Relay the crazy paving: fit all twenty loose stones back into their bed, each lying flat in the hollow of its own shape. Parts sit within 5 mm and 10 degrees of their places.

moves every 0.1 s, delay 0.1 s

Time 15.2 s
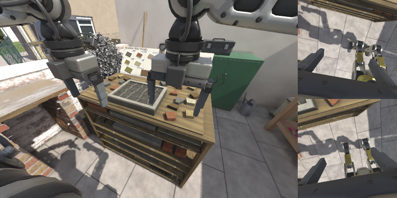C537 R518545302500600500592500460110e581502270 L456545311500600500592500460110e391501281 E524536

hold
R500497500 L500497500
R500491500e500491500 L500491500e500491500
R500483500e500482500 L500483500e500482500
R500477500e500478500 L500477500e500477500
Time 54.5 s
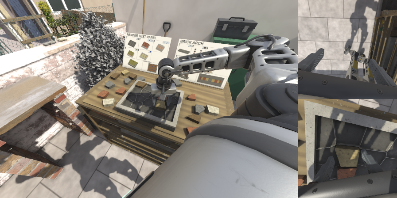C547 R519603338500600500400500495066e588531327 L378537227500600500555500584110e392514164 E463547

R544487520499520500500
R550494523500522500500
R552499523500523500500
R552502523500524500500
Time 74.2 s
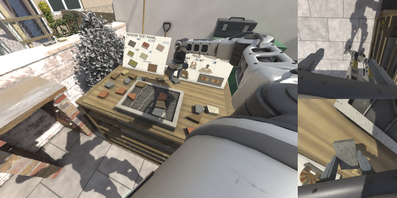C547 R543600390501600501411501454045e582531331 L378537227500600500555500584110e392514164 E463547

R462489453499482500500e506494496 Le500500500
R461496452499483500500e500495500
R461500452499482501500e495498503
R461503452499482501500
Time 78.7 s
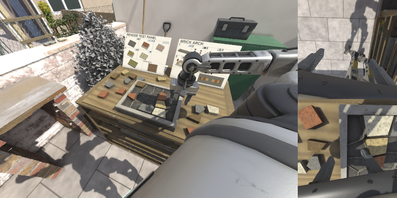C547 R541597334499600500402499521065e606530309 L378537227500600500555500584110e392514164 E463547

R540501502500538499500e518504464
R541503502499538499500
R541504502499538500500
R541505502500538500500
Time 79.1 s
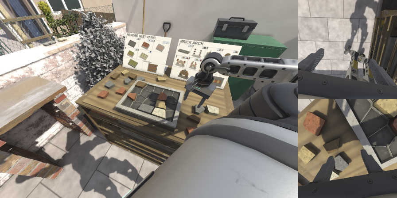C547 R559598335499600500431500572065e614532292 L378537227500600500555500584110e392514164 E463547

R541507502500538500500e508502469
R541508501500537500500e505503473
R540509501500537499500e504503476
R540508502500537499500e502504481
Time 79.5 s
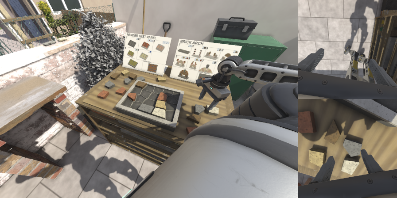C547 R578601336499600500482500598065e618532278 L378537227500600500555500584110e392514164 E463547

R539507502500536500500e501503484
R534506501500532500500e501502486
R525504501500524500500e500502493
R516502501500515500500
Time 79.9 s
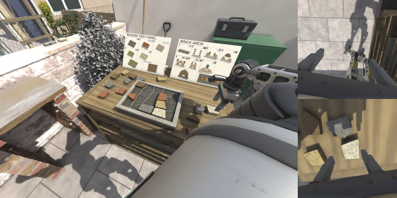C547 R594604336499600500534500594065e619534271 L378537227500600500555500584110e392514164 E463547

R507501501500507500500
R502500500
hold
hold
R500509500500499499500
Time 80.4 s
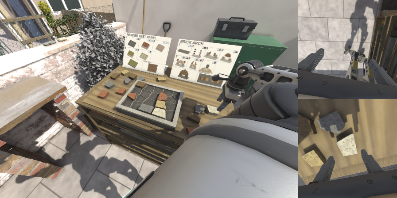C547 R597604337499600500543500590065e619534270 L378537227500600500555500584110e392514164 E463547

R500518501
R500523501500499499500
R500524501e499505508
R500519500e499505506
